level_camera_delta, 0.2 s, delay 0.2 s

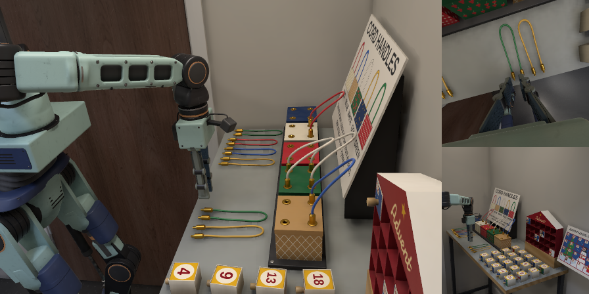R -91 507 796, 0 100 -2, -19 -2 -98, 21. Base. Camera 584, -5 45 89, 99 11 0

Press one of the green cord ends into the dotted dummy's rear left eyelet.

R494507507504500508500 B500500500
